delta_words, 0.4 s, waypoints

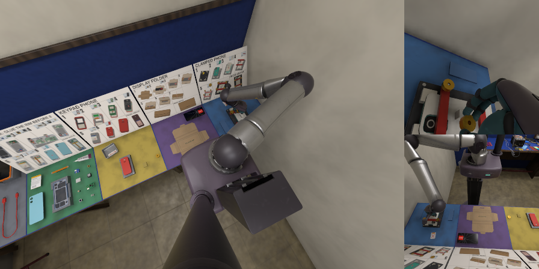R 260 843 511, 4 100 1, 100 -4 4, 18, tips 15 30 124, 24 62 125, 6 63 125, -10 43 56, -22 42 51. Base. Camera 932, 0 93 36, 100 0 0

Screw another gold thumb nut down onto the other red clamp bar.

R right 2 down 12 near 71 ccw 6 close 15t501515495i499493498m500492497r499500500l501499500 B500500500
